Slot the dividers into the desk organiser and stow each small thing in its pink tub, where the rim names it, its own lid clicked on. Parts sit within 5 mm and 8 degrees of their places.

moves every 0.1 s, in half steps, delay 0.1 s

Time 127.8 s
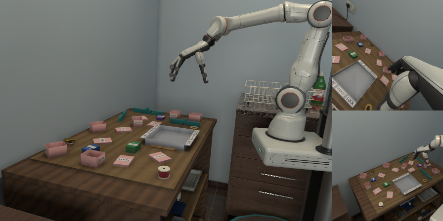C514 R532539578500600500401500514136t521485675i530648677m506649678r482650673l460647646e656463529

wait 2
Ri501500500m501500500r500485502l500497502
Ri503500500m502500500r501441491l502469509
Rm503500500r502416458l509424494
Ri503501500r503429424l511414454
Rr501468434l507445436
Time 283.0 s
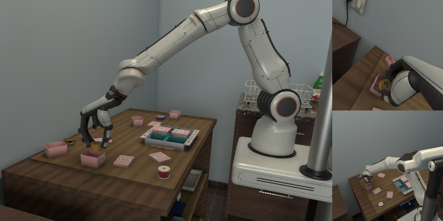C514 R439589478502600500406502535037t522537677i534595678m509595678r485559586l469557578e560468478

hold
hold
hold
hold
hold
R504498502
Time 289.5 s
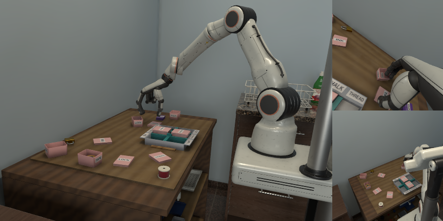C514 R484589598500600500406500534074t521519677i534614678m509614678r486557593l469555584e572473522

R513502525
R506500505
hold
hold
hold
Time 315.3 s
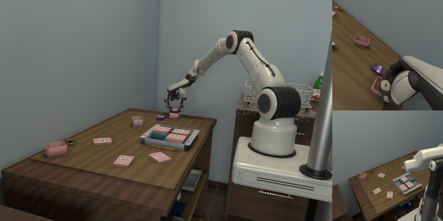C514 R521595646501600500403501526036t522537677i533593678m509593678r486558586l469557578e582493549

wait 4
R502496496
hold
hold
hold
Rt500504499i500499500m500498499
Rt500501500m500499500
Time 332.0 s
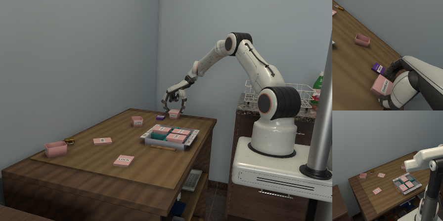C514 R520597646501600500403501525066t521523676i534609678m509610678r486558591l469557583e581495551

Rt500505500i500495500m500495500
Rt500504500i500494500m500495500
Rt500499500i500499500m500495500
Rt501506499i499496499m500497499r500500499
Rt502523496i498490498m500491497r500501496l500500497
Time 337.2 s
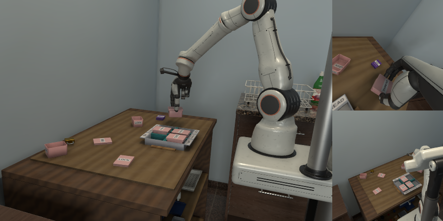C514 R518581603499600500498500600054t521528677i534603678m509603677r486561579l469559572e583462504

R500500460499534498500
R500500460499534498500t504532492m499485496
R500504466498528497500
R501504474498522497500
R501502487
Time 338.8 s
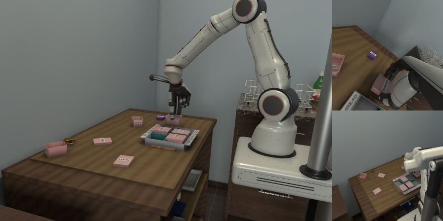C514 R517591592501600500530500595053t522528676i534603678m509603678r486561579l469559572e575464505

R501520494
R500508493
R498500491
R498498491
R497496490
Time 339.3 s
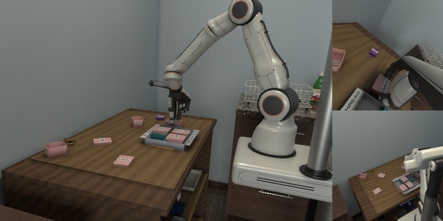C514 R516596591500600500530500595053t522528676i534603678m509603678r486561579l469559572e573466506

R498498487
hold
hold
hold
R504500502t502528494i498485497m500486496
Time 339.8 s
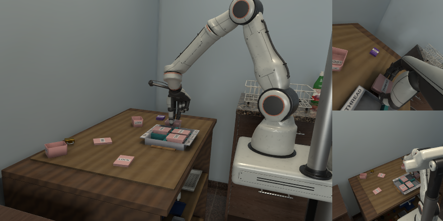C514 R516596589500600501530499595053t522528676i534603678m509603678r486561579l469559572e573465505

R505498511t501523496i498487498m500489497
R507498517t501520496i498489498m500491497
R507498520t501517497i499491498m500492498
R509498518t501516497i499492498m500493498
R507498517t501514498m500494499
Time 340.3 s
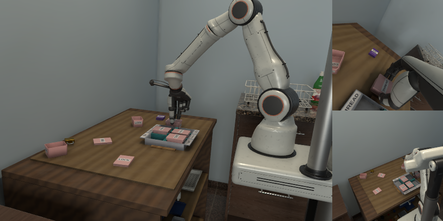C514 R517596593500600500530500595054t522527677i533603678m509603678r486561579l469559572e573466507

R504488509t501513498i499493499
R503476500m500495498
R500466497t500512498i500494499m500495498
R500464497
R500476500
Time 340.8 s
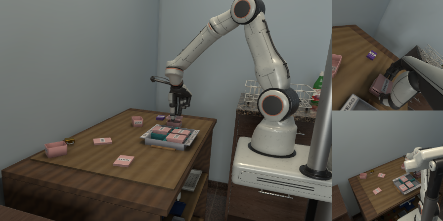C514 R518590595500600500530500595055t521527676i534603678m509603678r486561579l469559572e575465506

hold
R502500499
Rt501511498
R502498499
Rt501511499
R501498502
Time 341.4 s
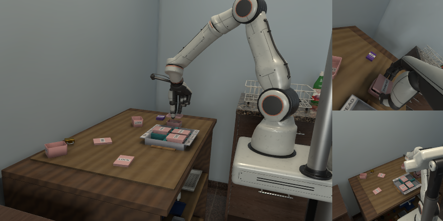C514 R518589595500600500530500595055t521527676i534603678m509603678r486561579l469559572e576464505

hold
hold
hold
R501500502496500498500
R499500506489500495500t502510499i499495500m499496500
R498500507485500496500
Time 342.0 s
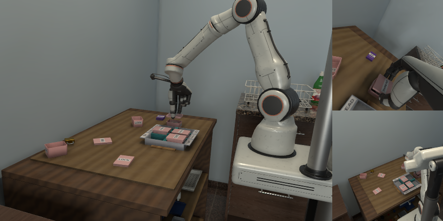C514 R518589595501600499530501595055t521527677i534603678m509603677r486561579l469559572e575465506

R498498507485500496500
Rt501509499m500496499
R500498500t500509499
Ri500495499
hold
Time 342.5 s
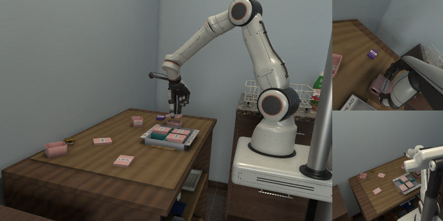C514 R517589596504599489530509595055t522527677i533604679m509603678r486561579l469559572e573466509

R502500499
R502512499
R503526500
R503526500501498502500
R503520498
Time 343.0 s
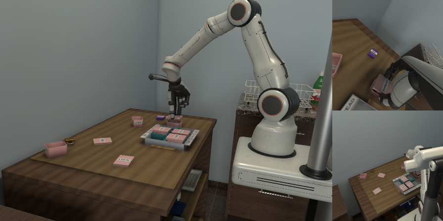C514 R517592596504599490530509595055t521527677i534603678m509603678r486561579l469559572e572467510

R506508491
R508502487
R506502488510500503500
R504506492516500505500
R501508494515500507500
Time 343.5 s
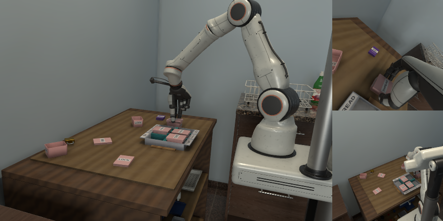C514 R518595595503600493530506595055t521527677i534603678m509603678r486561579l469559572e573467509

R500506497511500505500
R502504499
hold
hold
Rt501519496i499491498m500492497r500499502l501499502
R502502499t502532492i498484496m500486495
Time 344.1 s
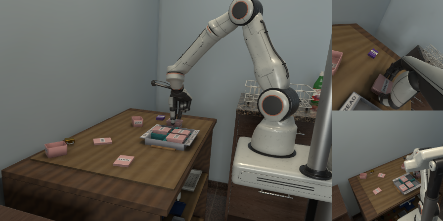C514 R518597594499600501529499596055t521527677i534603678m509603678r486561579l469559572e573466508

R502510499t504543488i498479495m499481494
R502516499m499481494r499500499l500501500
R502522499i498479495m499481494r499501498l500501499
R503528500t504542488
hold
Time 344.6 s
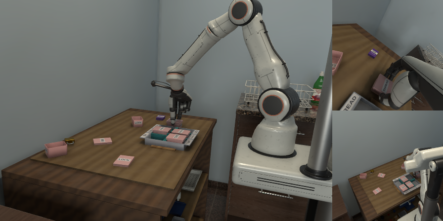C514 R518597595499600501529499596053t521528676i534602678m509602677r485561581l469559573e573466508

hold
R502512499
R503502498
R502500499
hold
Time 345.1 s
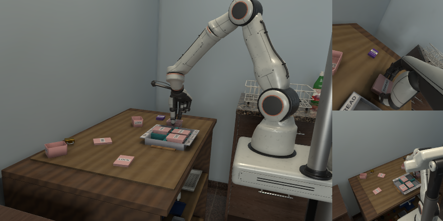C514 R518597594499600501530499596053t521528676i534602678m509602677r485561580l469559573e573466508

hold
Rt504539490i498481496m500482495l501500499
R500496500t503532493i498484497m500485496
R500478500t503527494i499487497m500488496
R500456497t502524495i499488498m499489497
R495434486497500502500t502521496i499489498m499490497
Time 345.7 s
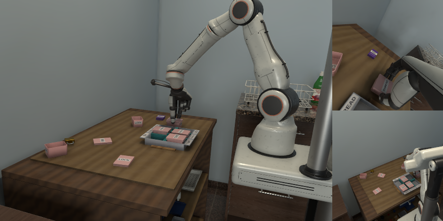C514 R518594595499600501530499596054t521528676i534602678m509603678r485561580l469559572e574466507

R486426468494500502500t502520496i499490498
R473446440490500503500t502518497m500491498
R464472420484502505500i499491498m500492498
R464492424484502505500t501517497
R472498441487500502500i499492499
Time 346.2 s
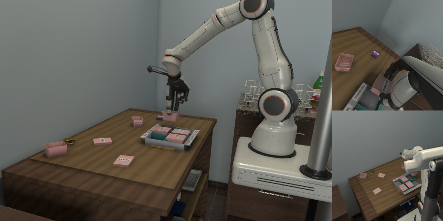C514 R511581580496600493531508595054t521527677i534603678m509603678r485561580l469559572e580461499

R485500466491500502500t501516498
Rt501515498m499493498
hold
hold
R498516501497500500500m500493498
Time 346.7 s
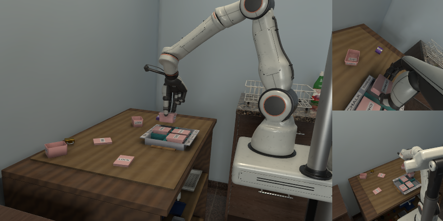C514 R508581574495599488531513594055t521527677i534603678m509603678r485561580l469559572e580461497

R497536502
R500548503500502500500
R503548500
R502536499
R502522499
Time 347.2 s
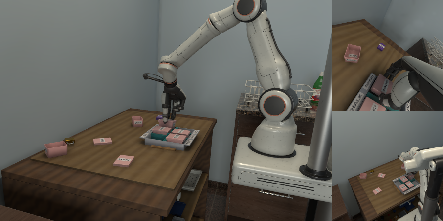C514 R507592575496599487531514594055t521527677i534603678m509603678r485561580l469559572e575463501

R502514499500500500500
R502510499
R502506499
hold
hold
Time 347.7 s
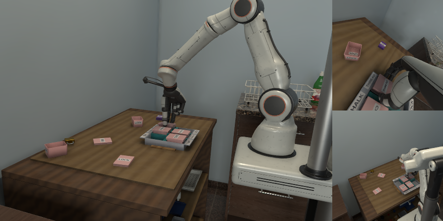C514 R507595575496599487531514594055t521527677i534603678m509603678r485561580l469559572e573464502

R501498502t501512499i499494499m500495499
R502498503t500504500i500498500m500498500
R503494500t500499500i500501500m500501500l500500501
R502490499i500502500m500501500l500500501
R500484497t500499500i500502500m500502500l501500500
R500480497t500498500i500502500m500502500l501500499
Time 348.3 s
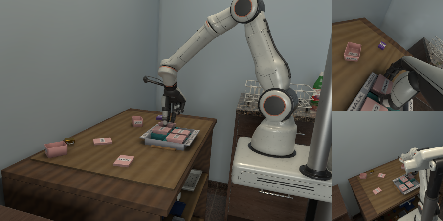C514 R507594575496599487531513594058t521525677i534604678m509604678r485561580l468559573e573464502

R500476503500496500500t500495500i500507500m500506500r500499502l501499501
R498478511500490500500t500497500i500506500r500500505l500499502
R497486527502480499500r500497508l501497507
R494492539503470500500t501501500r500499504l501498504
R492496546503466500500r501496506l501498508
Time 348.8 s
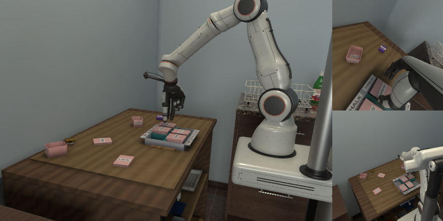C514 R507589578497599488524513596068t521521677i534611678m509610678r485560584l469558575e575463501

R493498548503464500500r501497505
R494498549504464502500l501499505
R492496550505464504500r500500503l501500502
R492496550506462501500l501500502
R493498548506464501500r499501502
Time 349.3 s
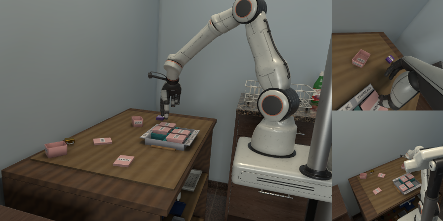C514 R505589591501599489489511599067t521522677i534611678m509610678r486556592l470555583e576464506

R493498548505464504500
R494498546504464505500
R494498546502466503500
R494498546502466503500
R495498544504468505500
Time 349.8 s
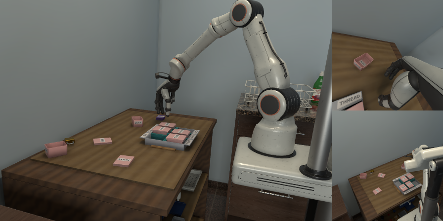C514 R503589603504600492459509591067t522522677i534611678m509610678r486557594l470556585e576467514

R495496544504470505500
R495496541504470505500
R494498542504468505500
R493498545504468505500
R492496546504466505500
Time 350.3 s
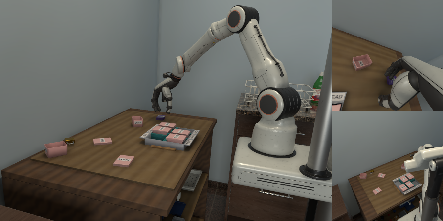C514 R501589616504600496433506574067t522522677i534611678m509610678r486557594l470556585e575472524

R493496548502464506500
R494498549501464504500
R493498548501464504500
R493498548502464506500
R495500544502468506500
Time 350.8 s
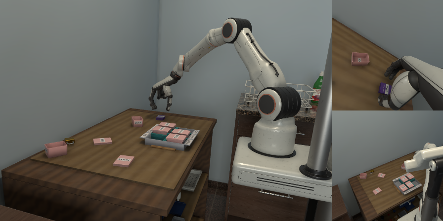C514 R498589631503600499410504544067t522522677i534611678m509610678r486557594l470556585e573483537

R496504532499474506500
R498506524500482503500
R500502510500492503500
R500498500
hold
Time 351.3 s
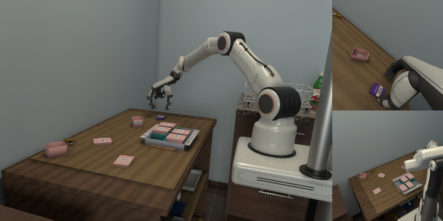C514 R497591639501600499403501523067t522522677i534611678m509610678r486557594l470556585e572495547

hold
hold
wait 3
R508512497502500499500t500505500i500495500m500496500
R514530495t500503499i500498499m500498499l500500499
R512544496t500508499i499496499m500496499r500501498l500500497
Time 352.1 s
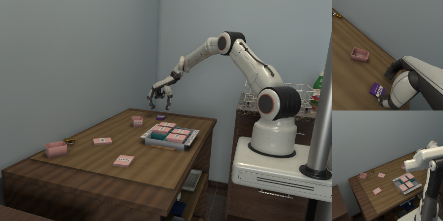C514 R498592639501600500403501523066t522523677i534610678m509610678r486557594l470556585e572494547

R506548498t499500500i500499500m500499500r500501500l500500499
R502542499t500504500i500497500m500498500r500500499
R502528499t500499500i500499500r500500501l501500502
R500516497t500504500i500499500m500498500l501500501
R500510497t500499500m500500501r500500501
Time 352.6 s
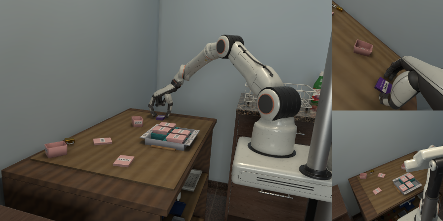C514 R499603639501600499403501523056t522528676i534605678m509606677r486557593l470556584e572498549

hold
hold
hold
Rt500504500i500495500m500494499
hold
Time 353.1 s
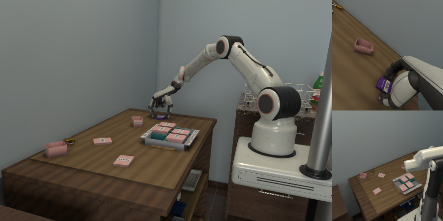C514 R499605639501600500403501523057t521528676i534605678m509606678r486557594l470556585e572499550

Rt500504500i500495500m500494499
Rt500504500i500495500m500495500
Ri500495500
Rt500504500i500495500m500496500
Rt500504500i500495500m500495500
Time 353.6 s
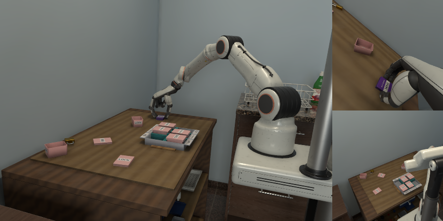C514 R499605639501600500403501523043t522533676i534597678m509597678r486557594l470556585e572499550

Rt500499500i499500500
Rt500503500i500499500m500500499r500500499
Rt500506499i500498499m500500499r500500496l500500497
R502488499l501500496
R502468499t500506499i500497500m500497500r500500496
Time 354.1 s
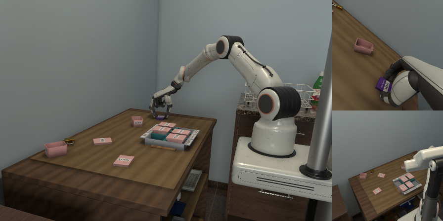C514 R499605639501600500403501523040t521534677i534595678m509596677r486557592l470556583e572499550

R497444492500502500500i499497500r500500496l501501496
R489428478500504500500r500500496
R472434456500506500500t501505499r500501496l500501497
R456458430500508500500
R445482414500510500500r500502498l500501498
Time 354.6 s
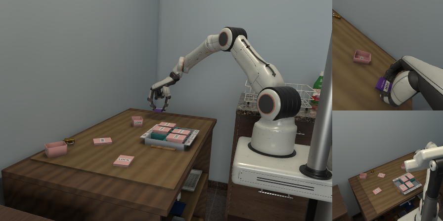C514 R496591634500600500404500526040t521535677i533595678m509596678r486557586l470557578e572490543

R438492409500512500500
R441496412499512498500
R441498409499512498500
R442498411500510500500
R441496409500510500500
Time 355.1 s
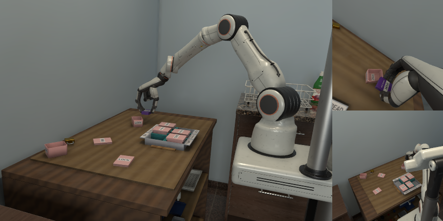C514 R478589608501600499408501538040t522535677i533595678m509595678r486559584l470558576e568479528

R441498409500512500500
R441498409500512500500
R441498409500512500500
R439496411500512500500
R441498412500512500500
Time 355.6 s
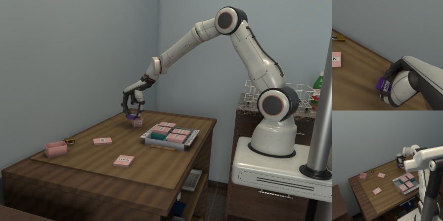C514 R461589584501600500413501549040t522535677i533595678m509595678r486559584l470558576e563474516

R439498411500512500500
R442496411500512500500
R441496409500512500500
R441498412500512500500
R441500412498512501500
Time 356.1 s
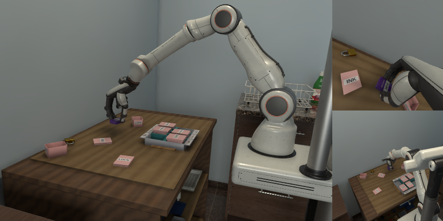C514 R445589562501600500418501558040t522535677i533595678m509595678r486559584l470558576e556474505

R441498412498512501500
R441498412501512502500
R441498412501512502500
R442498411500512500500
R442498414500512500500
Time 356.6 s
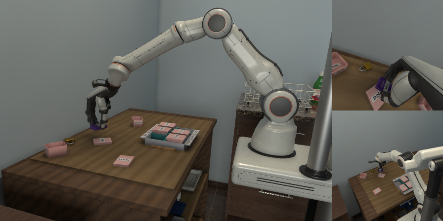C514 R426589535501600500427501568040t522535677i533595678m509595678r486559584l470558576e546479495

R441498412500510500500
R442498414500510500500
R442496414498512501500
R442498414498512501500
R443498415501510502500
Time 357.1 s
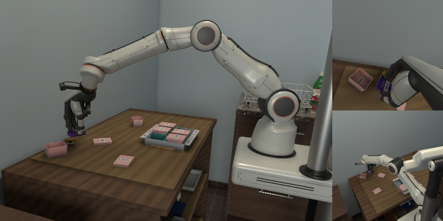C514 R411589513501600499434501575040t522535677i533595678m509595678r486559584l470558576e534490485

R449498423501508502500
R459498438498508501500
R474498462498506501500
R491498484
hold
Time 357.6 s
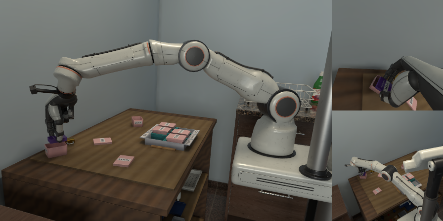C514 R398589495501600500442501581040t522535677i533595678m509595678r486559584l470558576e524506476

hold
hold
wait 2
R504498505
hold
hold
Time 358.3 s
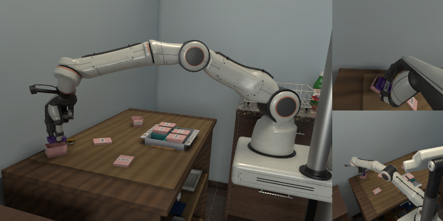C514 R398589495500600499441501581040t522535677i533595678m509595678r486559584l470558576e524506476

hold
R493504510
R483514517503500500500
R488526514
R496528505
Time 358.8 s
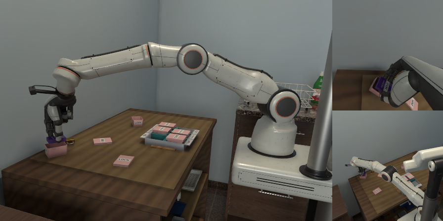C514 R396590496500600500441500581040t522535677i533595678m509595678r486559584l470558576e522510477

R501514502
hold
R503498500
hold
hold
hold
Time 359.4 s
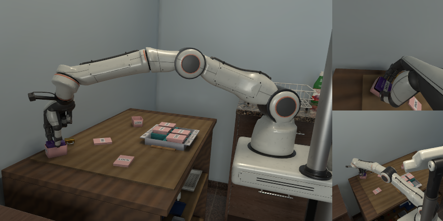C514 R395595498500600501441500581040t522535677i533595678m509595678r486559584l470558576e521512477

Rt500503499i500498499m500499499
Rt500501500i500499500m500499500
Rt500499500i500501500m500501500
Rt500498500i500502500m500502500
Rt500498500i500503500m500503500
Rt500497500i500503500m500503500
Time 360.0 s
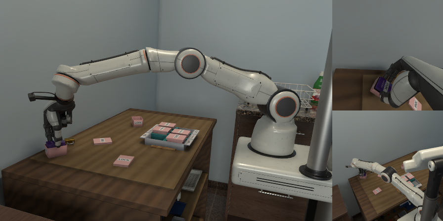C514 R395595498500600501441500581043t521533677i533597678m509597678r486559584l470558576e521512477

Rt500493500i500510500m500509500r500499503l500499502
Rt500488500i500514500m500513500r499501505l500500504
Rt500488500i500514500m500514500r499500505l500500504
Rt500493500r500501504l500500504
Rr500500503
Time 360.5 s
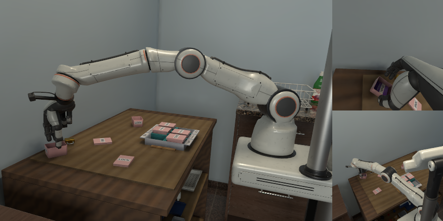C514 R395595498500600501441500581072t521520677i534613678m509612678r485559589l469557580e521512477

Rr500500503l500500502
Rr500499502l501499502
hold
R503496500r500499501
Rr500499501l501499501
R508488507
R515476514500502500500
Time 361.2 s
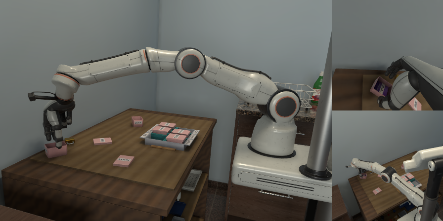C514 R395595498500600501441500581075t521519677i534614678m509615678r486557594l470556584e521512477

R532470531500508500500
R551474549500512500500
R566484566500514500500
R573492573500516500500
R576498573499518498500
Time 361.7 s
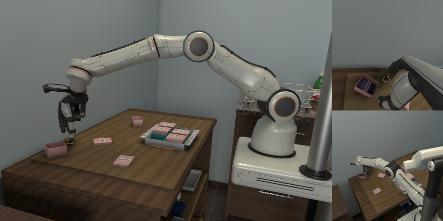C514 R407589510500600501449499586075t521519677i534614678m509615678r486557594l470555584e528498481

R574498574500518497500
R576498576502518499500
R573500573502518499500
R565502564500514497500
R551506549500512497500
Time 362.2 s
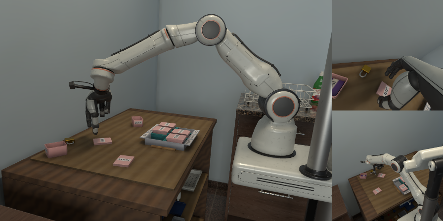C514 R427590530499600501464499593075t521519677i534614678m509615678r486557594l470555584e539485488

R532506531500508497500
R515502514
hold
hold
R500498500
